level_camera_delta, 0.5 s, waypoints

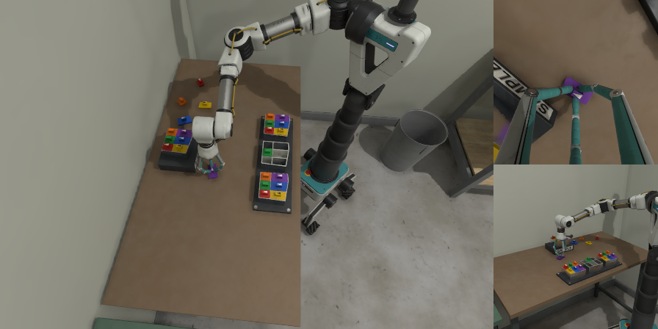R -150 1060 594, 0 100 0, 20 0 -98, 15, tips 0 -14 199, 12 7 200, -13 7 200. Base. Camera 1946, 0 86 50, 100 0 0

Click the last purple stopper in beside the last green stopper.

R531446511500485500485t500515493i479488490m520488491 B500500500
